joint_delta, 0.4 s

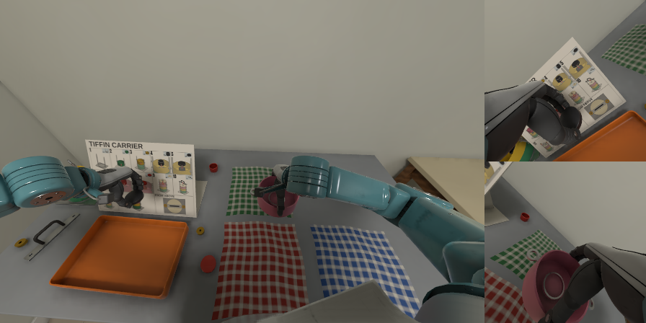R joints 45 44 -52 141 26 -114 81, 390 -204 210, 0 0 -100, 95 -31 0, 96, tips 16 -24 117, 22 110 121, 4 109 125. L joints 94 60 -100 119 54 -56 55, 488 224 218, 0 0 -100, -96 27 0, 45, tips 15 -16 124, 21 -77 126, 4 -77 125. Torso joints 350. Base. Head -15 44. Camera 132 -22 630, 69 -19 -69, -26 -97 0

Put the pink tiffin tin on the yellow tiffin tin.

R501499500500500498500500t498515505i497479505m501483502 L500501500500500501499485t500493499i500504500m500503499 B532607497
